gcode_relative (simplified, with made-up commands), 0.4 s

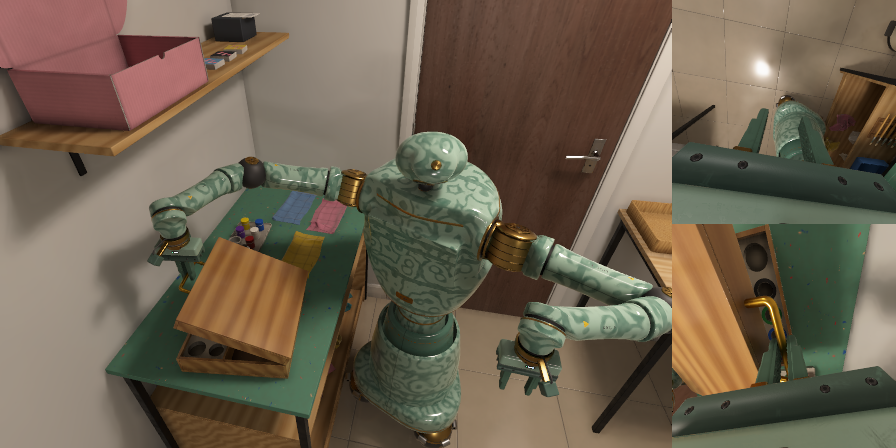R 584 -457 997, -1 -2 -100, 55 -84 1, 10. L 344 369 947, 0 0 -100, 37 -93 0, 41. Base. Camera 944 355 1750, -63 -50 -60, -61 79 -2

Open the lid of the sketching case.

T1 G91 G1 X-11.6 Y17.8 Z32.0 A-0.1 B0.0 C-0.3 S0.0
